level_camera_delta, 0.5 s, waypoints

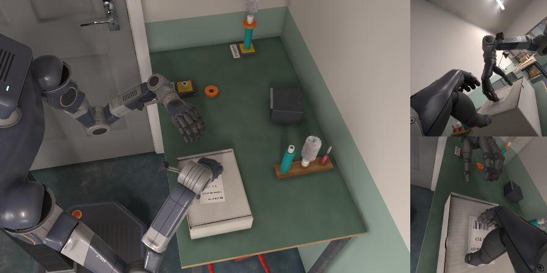R -7 1066 576, -1 100 -6, 31 6 95, 81, tips 15 -1 124, 21 94 126, 4 97 126, -13 94 122, -27 94 107. L -49 1023 715, 43 57 -70, -30 82 49, 70, tips 15 -4 124, 21 -89 126, 4 -89 125, -12 -90 122, -28 -92 108. Base. Camera 1163, 0 82 58, 100 0 0

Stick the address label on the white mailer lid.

R480450480500502501499t500500500m500499499r500500500l499501500 L501500500500501500500t500500500i500499500m500501500r500500500l500500500 B500500500
